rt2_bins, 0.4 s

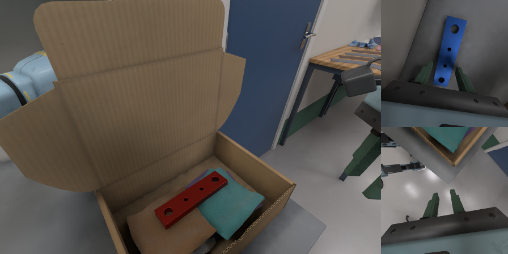R 401 -248 154, 0 8 -100, 100 -1 0, 28. L 707 180 24, 11 -1 -99, -59 -80 -5, 56. Base. Head 0 36. Camera 231 0 369, 81 0 -59, 0 -100 0

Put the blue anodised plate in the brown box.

0 128 128 128 128 128 128 189 128 128 125 128 128 128 126 128 128 128 128 128
